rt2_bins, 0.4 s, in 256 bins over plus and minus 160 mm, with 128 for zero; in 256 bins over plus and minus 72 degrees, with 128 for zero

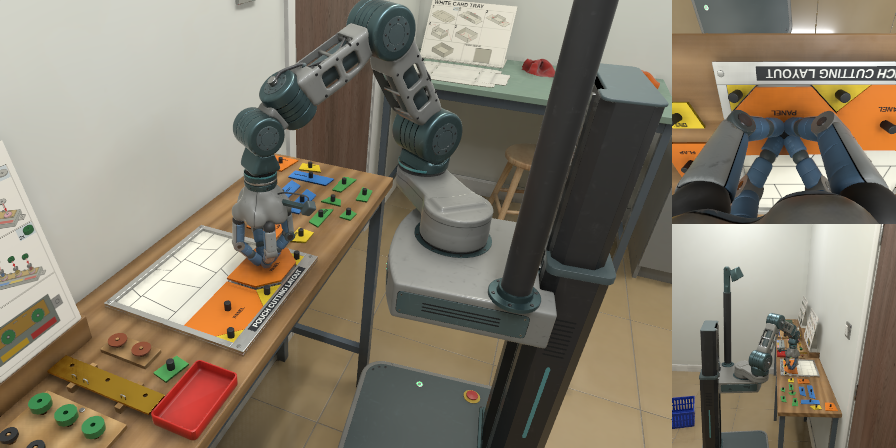R 412 160 39, 0 0 -100, 78 62 0, 6, tips 0 -13 156, 13 0 157, 0 13 157, -12 0 157. Base. Camera 66 929 634, 22 -82 -53, -96 -27 3

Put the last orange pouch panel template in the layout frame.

0 127 129 122 128 128 128 255 128 128 128 128 128 128 128 128 128 128 128 128 128 128 128
